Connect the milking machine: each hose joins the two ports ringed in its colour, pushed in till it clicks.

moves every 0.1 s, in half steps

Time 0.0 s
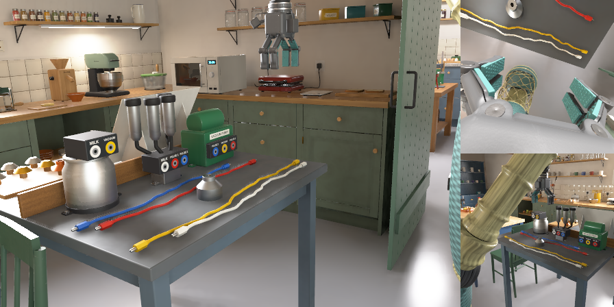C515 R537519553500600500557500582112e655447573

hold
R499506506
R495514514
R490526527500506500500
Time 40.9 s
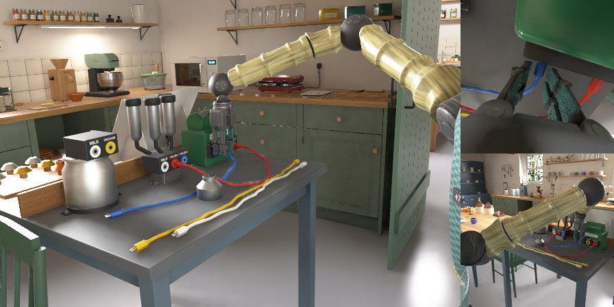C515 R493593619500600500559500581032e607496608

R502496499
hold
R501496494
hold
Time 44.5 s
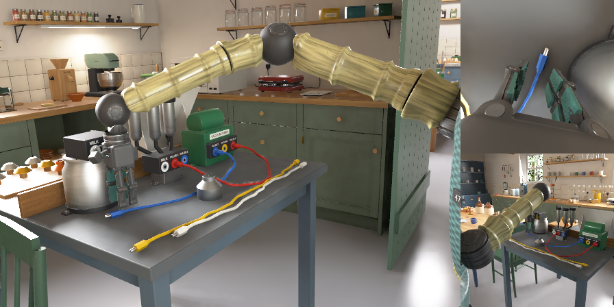C515 R427597515500600500438500578044e536502550

hold
R501498502
hold
R500498500
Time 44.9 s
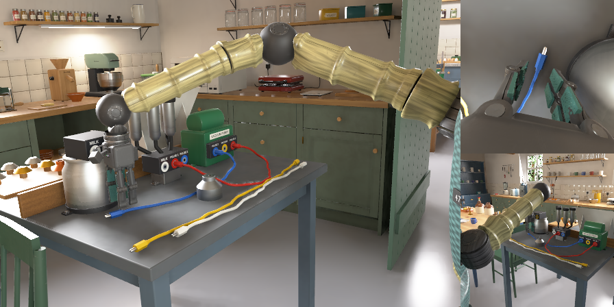C515 R426597516500600500438500578044e536502550

hold
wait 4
R502500499
hold
hold
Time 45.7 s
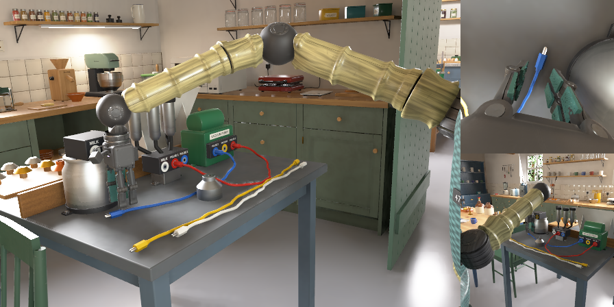C515 R427597516500600500438500578044e536502550

hold
R500508500500502500488
R500518500
R500528500500502500500e494520505
R499532498
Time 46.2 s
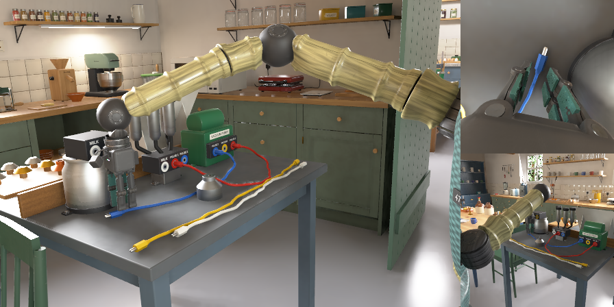C515 R426601516500600500439500579032e535504551

R500526500
R500516500
R502508499
hold
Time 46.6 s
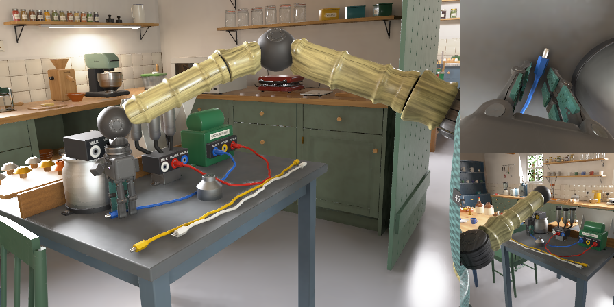C515 R426605516500600500439500579032e534507551

R500500500
R500498500500502500468
hold
R502498499500500500500
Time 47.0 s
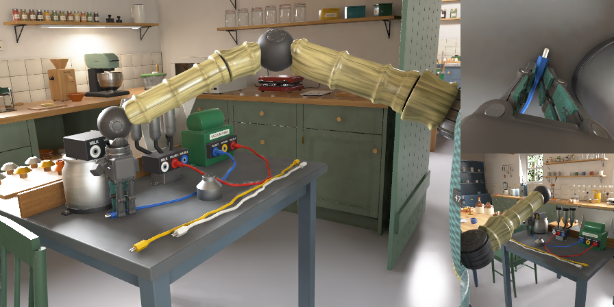C515 R426605516500600500440500580017e534506551

hold
hold
hold
R501486502
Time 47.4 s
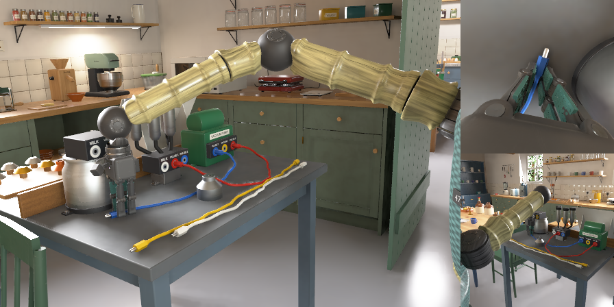C515 R427605516500600500439500579016e534506551

R505472504
R522456513
R543450525
R568448545500506500500e559454563
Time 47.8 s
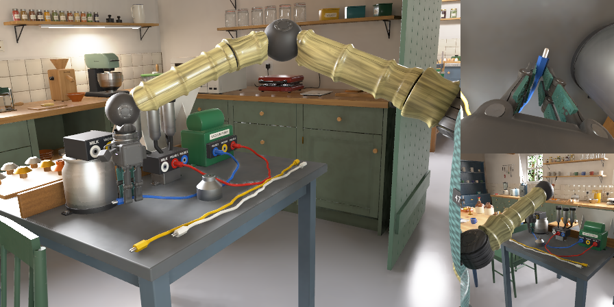C515 R433596520499600500440499580016e540500555

R583456555499516498500
R586468559499532498500
R583476558499546498500
R578480559500554497500e571464552
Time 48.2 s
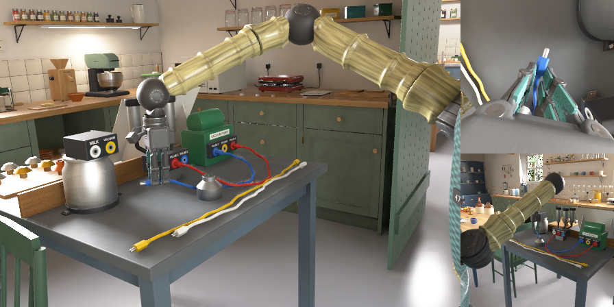C515 R451589533499600500463500593016e556489570

R575480564500556497500e570470551
R570480568499558498500
R565480571499558498500
R562480574500558497500
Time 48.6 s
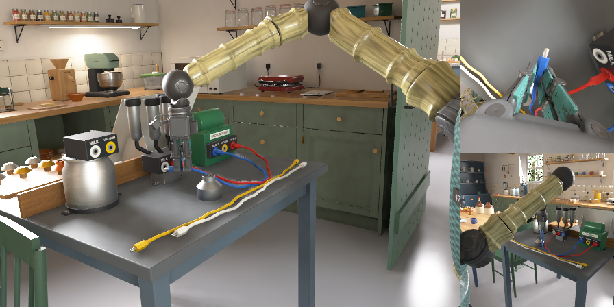C515 R466585548499600500505500600016e571483580

R557480574500556497500e563482535
R553482578500556497500e563488535
R548486582500556497500e558490532
R539494580502548499500
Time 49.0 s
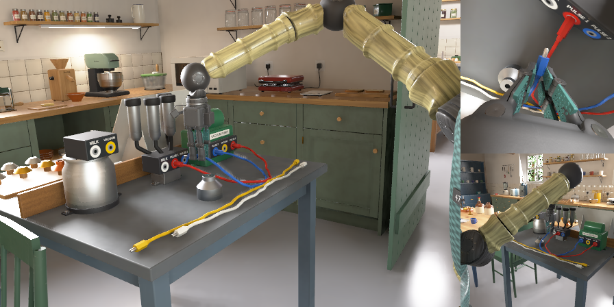C515 R477582566500600500545500589016e585480588

R527506574502538499500
R511522562502524499500
R496534548500514500500e497522512
R490534530e489522508
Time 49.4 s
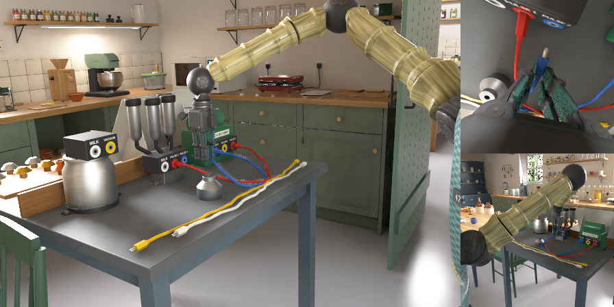C515 R478587578500600499559500581016e589482592

R489526516e487516502
R491516504e487510500
R493510500
hold
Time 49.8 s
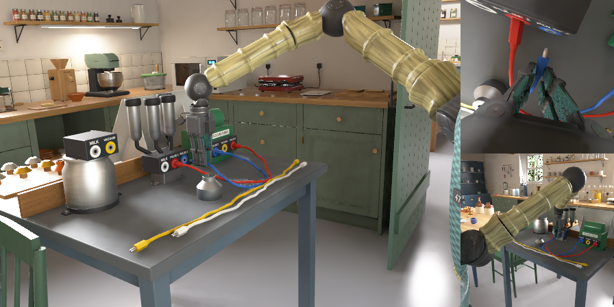C515 R476591580500600500559500581016e586484592

hold
hold
hold
hold
hold
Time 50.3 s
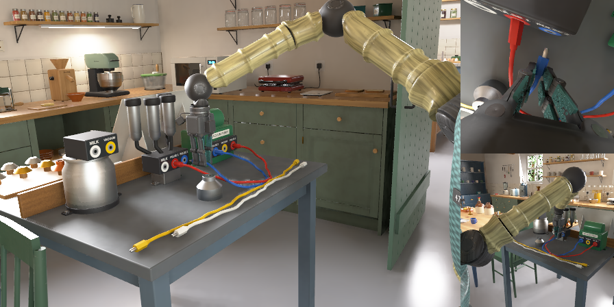C515 R476591580500600500559500581016e586485592

R493498498
R489496498
R488496504
R489498506
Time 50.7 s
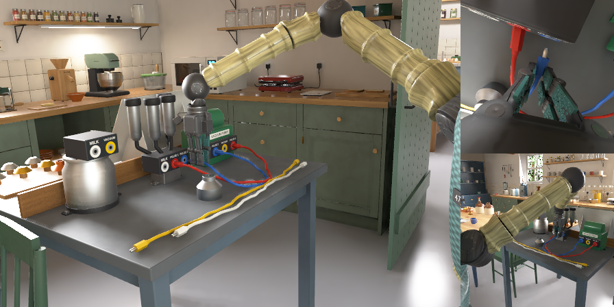C515 R474590580500600500559500581016e585485591

R491498504
R491498504
R490498507
R489498508
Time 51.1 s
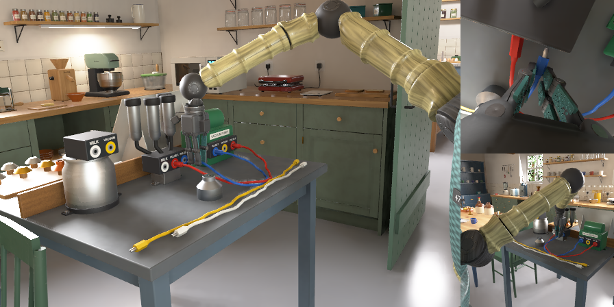C515 R472590582500600500559500581016e583485591

R487500510
R489500508
R492498506
hold
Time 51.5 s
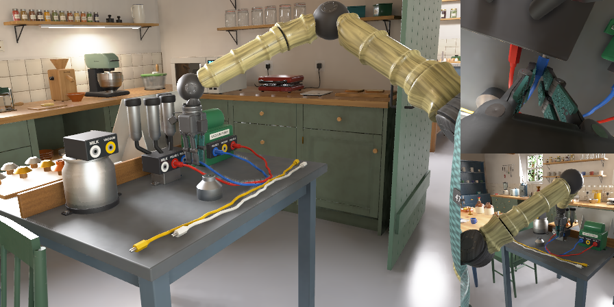C515 R470590583501600499559500581016e581487590

hold
hold
R490498507
R482498513502500503500
R477498517504500505500
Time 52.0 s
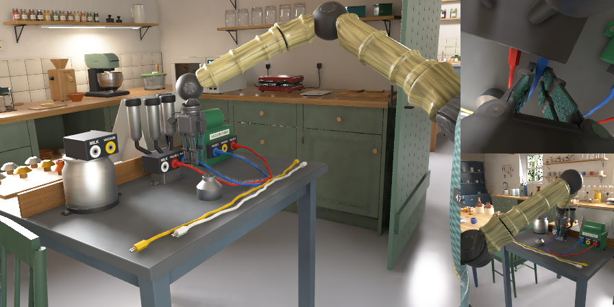C515 R469590584501600499559500581016e580487590

R473498520505502506500e492506499
R477498517
hold
R490496507504500505500
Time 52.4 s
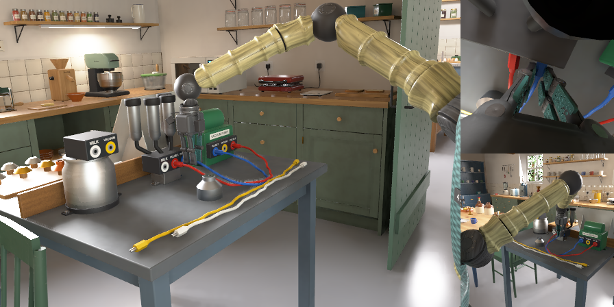C515 R468591584501600500559500581016e579488590

R500496500502500503500
R505496496
R506496495
R506496495
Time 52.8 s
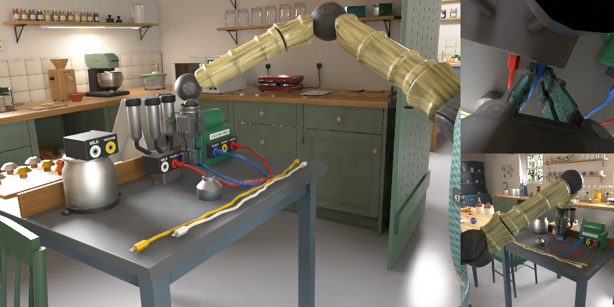C515 R468591584500600500559500581016e580487590

hold
hold
R505496496500500500516
R503496498
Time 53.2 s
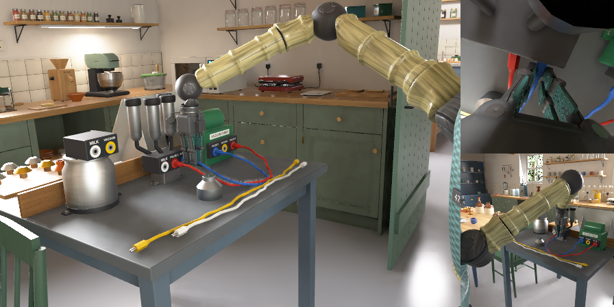C515 R468591584500600500559500581021e580487590

hold
hold
R500500500
R499498498
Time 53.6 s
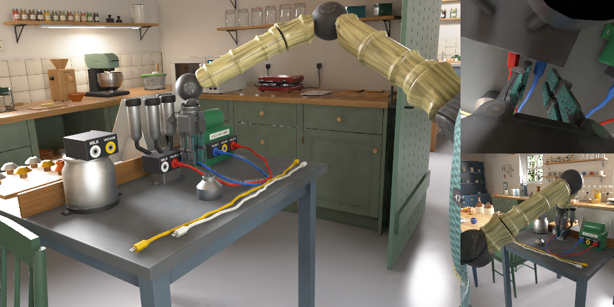C515 R468590585500600500559500581032e580487590

hold
hold
hold
R504488495
R508472487
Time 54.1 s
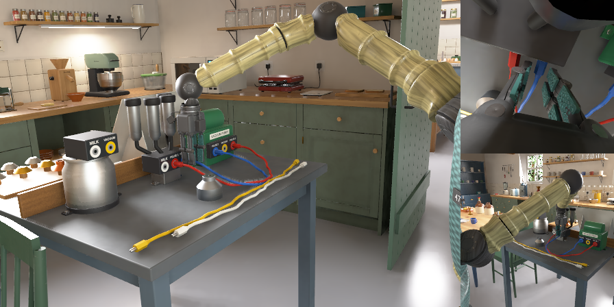C515 R468590584500600500559500581032e581486590

R509456468
R505450446500496500500e508474487
R498456420500486500500e497476480
R492466399500476500512e483476470
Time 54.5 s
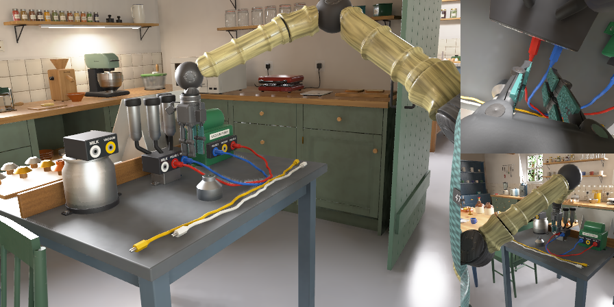C515 R469580573499600500555500583032e582481587

R486478393500462500500e475482469
R483486393500452500500e467492472
R484494397499446498500e465500473
R482496401499446498500e464502472
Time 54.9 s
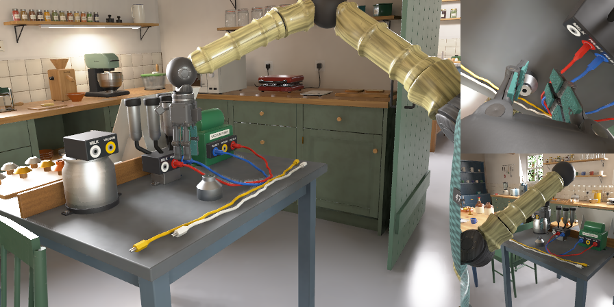C515 R466577550500600500525500597044e576478580

R482500401500446500500e461506471
R484502400500446500500e460506470
R482506399500446500500e458508466
R481508400498446501500e457508465
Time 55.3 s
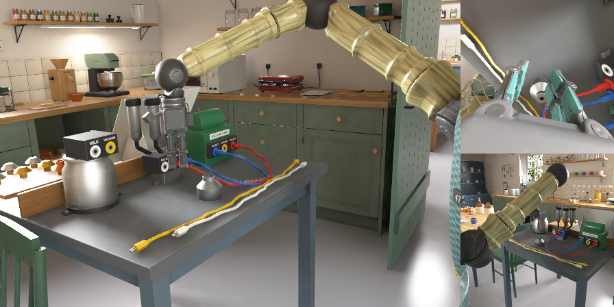C515 R462577528500600501483499599044e567479572

R482512401498446501500e457510465
R485514402500446500500e453514463
R485518402500444500500e451518461
R483522403498446501500e452520458
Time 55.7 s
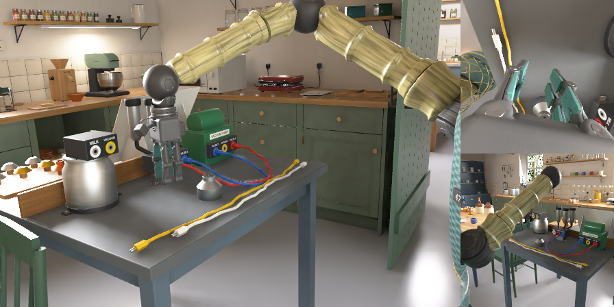C515 R458581507500600501445500583044e556482564

R482526401498448501500e451522454
R481528400500452500500e448522446
R480530395500464500500e448520439
R483532396498478501500e451520437
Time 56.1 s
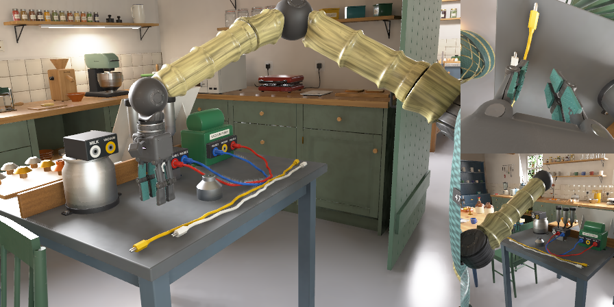C515 R454587485501600501420500560044e545486552

R485534412498490501500e460518442
R490532436e468516454
R493528460e479514471
R495524476
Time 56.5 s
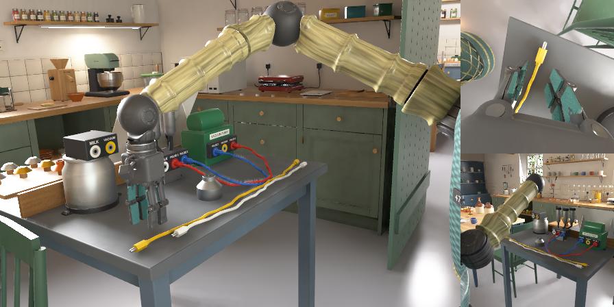C515 R452594470500600501417500556044e538490541

R499518488
R500512497
R501506502
hold
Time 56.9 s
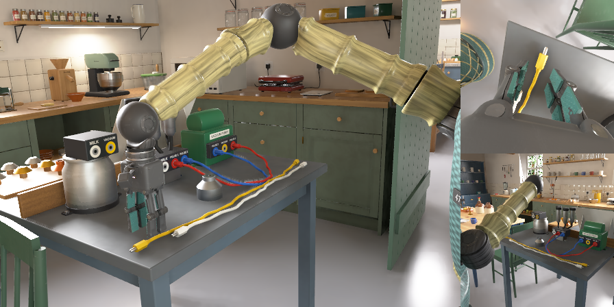C515 R452597469500600500417500556044e536491540

hold
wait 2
R500506500500502500482
R500514500500504500500
R500520500500504500500
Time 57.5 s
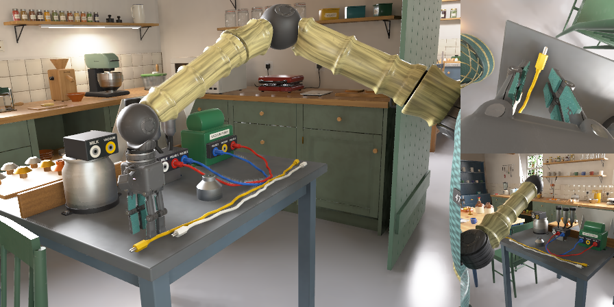C515 R452599469500600500418500557030e536492539

R500522500
R500518500
R500512500
R499506498
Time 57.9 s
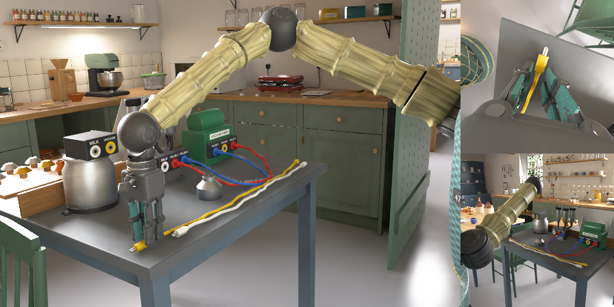C515 R451603469500600500418500558026e535493539

R500502497
R506500495
R511500492
R516498488
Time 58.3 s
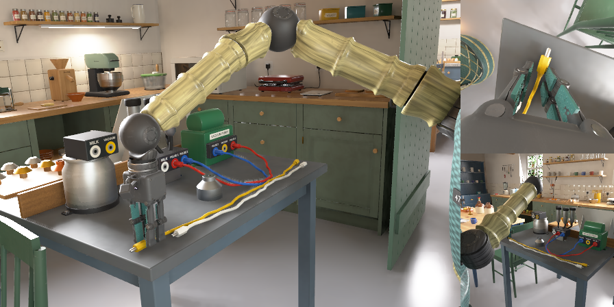C515 R453603468500600500418500558026e535493539

R518498487e504496502
R516500488e501500502
R513502490
R508504494
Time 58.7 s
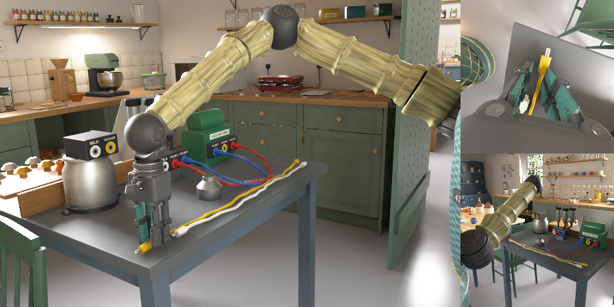C515 R456603466500600500418500558026e536492539

R503506498
R500510500
R500512500500500500474
R502510499
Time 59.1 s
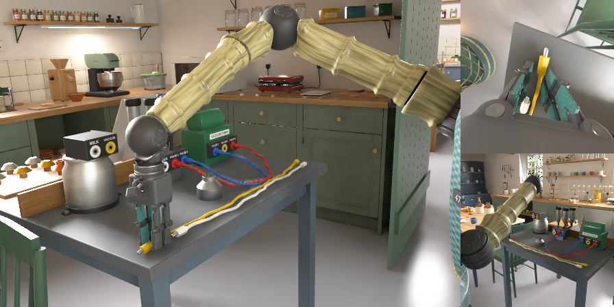C515 R456604466500600500418500558023e535492538

hold
hold
hold
hold
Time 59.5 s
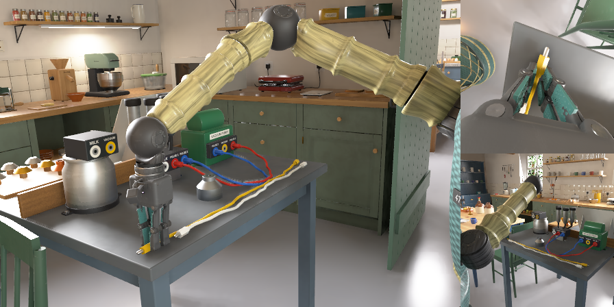C515 R456605465499600500418500558014e535492538

R509498508
R518494521
R525478534
R526460538e531478542
